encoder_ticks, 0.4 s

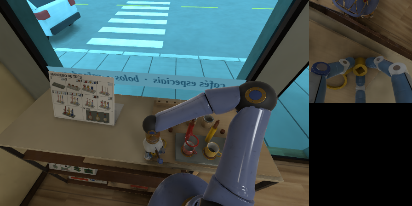R joints -156 -48 -101 134 -62 56 9, 308 204 32, 0 -1 -100, 4 100 -1, 23, tips 0 -20 146, 16 10 146, -17 9 146. Torso joints 572. Base. Camera 20 161 698, 69 9 -72, 12 -99 0
275,1504,898,3573,1337,2683,2153,23,0,-20,146,16,10,146,-17,9,146,572,0,0,2048

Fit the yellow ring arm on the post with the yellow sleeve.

297,1516,933,3567,1369,2702,2133,3,0,2,133,-11,-6,126,10,-6,126,572,0,0,2048
